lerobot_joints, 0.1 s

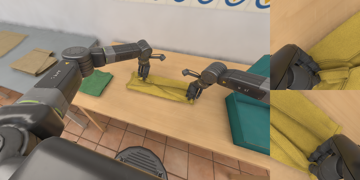R joints 89 36 -104 88 -104 67 -123, 505 -166 26, -42 0 -91, 91 0 -42, 0, tips 15 41 124, 24 53 126, 4 54 125, -13 53 122, -29 54 110. L joints 82 23 -91 67 74 -73 46, 571 125 35, -42 0 -91, -91 0 42, 0, tips 14 -40 124, 22 -53 126, 4 -53 125, -13 -53 122, -28 -53 110. Torso joints 283. Base. Head 18 51. Camera 90 24 564, 56 20 -81, 32 -95 -2
{"right_j1.pos": 88.6, "right_j2.pos": 35.9, "right_j3.pos": -104.1, "right_j4.pos": 88.0, "right_j5.pos": -103.6, "right_j6.pos": 66.5, "right_j7.pos": -123.4, "right_grip.pos": 0, "right_thumb_x.pos": 14.8, "right_thumb_y.pos": 40.8, "right_thumb_z.pos": 123.6, "right_index_x.pos": 23.8, "right_index_y.pos": 53.3, "right_index_z.pos": 126.2, "right_middle_x.pos": 4.0, "right_middle_y.pos": 53.7, "right_middle_z.pos": 124.7, "right_ring_x.pos": -13.3, "right_ring_y.pos": 53.3, "right_ring_z.pos": 122.2, "right_little_x.pos": -28.6, "right_little_y.pos": 54.2, "right_little_z.pos": 110.0, "left_j1.pos": 82.2, "left_j2.pos": 23.3, "left_j3.pos": -91.0, "left_j4.pos": 67.0, "left_j5.pos": 74.1, "left_j6.pos": -73.0, "left_j7.pos": 46.3, "left_grip.pos": 0, "left_thumb_x.pos": 13.9, "left_thumb_y.pos": -39.7, "left_thumb_z.pos": 124.0, "left_index_x.pos": 21.6, "left_index_y.pos": -52.8, "left_index_z.pos": 125.9, "left_middle_x.pos": 3.5, "left_middle_y.pos": -52.6, "left_middle_z.pos": 125.1, "left_ring_x.pos": -12.8, "left_ring_y.pos": -53.3, "left_ring_z.pos": 122.1, "left_little_x.pos": -28.2, "left_little_y.pos": -53.3, "left_little_z.pos": 109.9, "t1.pos": 282.7, "forward.pos": 0.0, "left.pos": 0.0, "turn_left.pos": 0.0, "pan.pos": 18.5, "tilt.pos": 50.9}

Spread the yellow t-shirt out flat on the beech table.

{"right_j1.pos": 88.7, "right_j2.pos": 38.2, "right_j3.pos": -105.1, "right_j4.pos": 93.6, "right_j5.pos": -111.6, "right_j6.pos": 63.5, "right_j7.pos": -117.1, "right_grip.pos": 31, "right_thumb_x.pos": 15.1, "right_thumb_y.pos": 22.8, "right_thumb_z.pos": 124.2, "right_index_x.pos": 20.8, "right_index_y.pos": 71.0, "right_index_z.pos": 125.5, "right_middle_x.pos": 4.0, "right_middle_y.pos": 68.4, "right_middle_z.pos": 124.7, "right_ring_x.pos": -12.7, "right_ring_y.pos": 66.4, "right_ring_z.pos": 121.7, "right_little_x.pos": -28.1, "right_little_y.pos": 70.8, "right_little_z.pos": 109.5, "left_j1.pos": 82.1, "left_j2.pos": 26.6, "left_j3.pos": -92.1, "left_j4.pos": 74.3, "left_j5.pos": 67.8, "left_j6.pos": -69.1, "left_j7.pos": 52.1, "left_grip.pos": 31, "left_thumb_x.pos": 15.1, "left_thumb_y.pos": -22.8, "left_thumb_z.pos": 124.0, "left_index_x.pos": 20.7, "left_index_y.pos": -69.0, "left_index_z.pos": 125.3, "left_middle_x.pos": 4.1, "left_middle_y.pos": -70.6, "left_middle_z.pos": 125.6, "left_ring_x.pos": -12.2, "left_ring_y.pos": -67.5, "left_ring_z.pos": 122.0, "left_little_x.pos": -27.8, "left_little_y.pos": -70.5, "left_little_z.pos": 109.5, "t1.pos": 282.7, "forward.pos": 0.0, "left.pos": -0.1, "turn_left.pos": 0.0, "pan.pos": 18.5, "tilt.pos": 50.9}
